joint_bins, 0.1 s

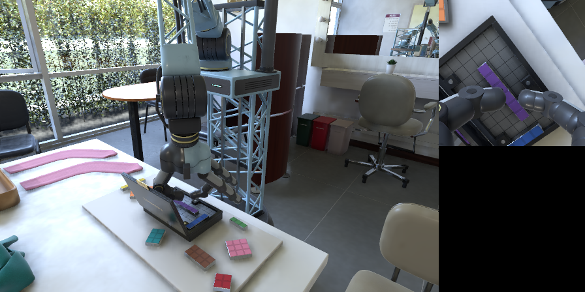R joints -32 54 17 91 -21 52 -86, 551 452 58, -13 -20 -97, -83 56 0, 13, tips 0 -19 158, 30 125 157, 0 17 161, -30 124 158. Torso joints 562. Base. Camera 887 933 438, -63 -68 -38, -74 68 1

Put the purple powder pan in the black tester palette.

127 125 124 135 136 116 150 22 128 128 128 128 128 128 128 128 128 128 128 128 128 128 128 128
